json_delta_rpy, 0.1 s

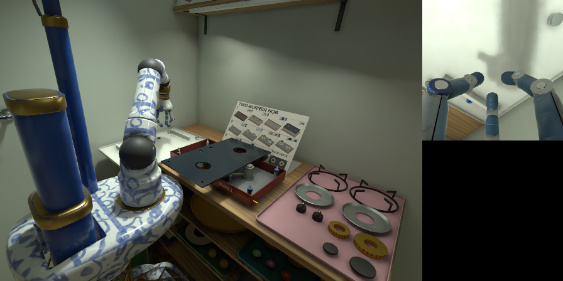R 450 419 124, 3 2 -100, -24 97 1, 29, tips 0 -23 146, 20 11 147, -20 11 147. Base. Camera -229 -592 527, 67 63 -38, 70 -72 4

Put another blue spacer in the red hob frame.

{"arm": {"position": {"x": 2.8, "y": 23.1, "z": -4.2}, "rotation": {"roll": -0.3, "pitch": -0.1, "yaw": 2.5}}}
